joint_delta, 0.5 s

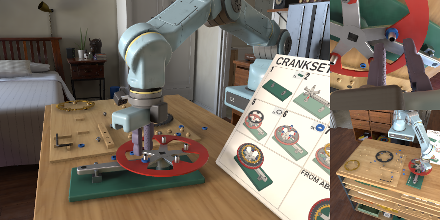R joints -26 68 11 47 -33 77 -111, 666 353 919, 0 1 -100, 82 57 0, 22. Torso joints 581. Base. Camera 822 866 1156, -34 -89 -29, -93 35 1

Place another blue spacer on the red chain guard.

R554456436594587427816500 B500500500
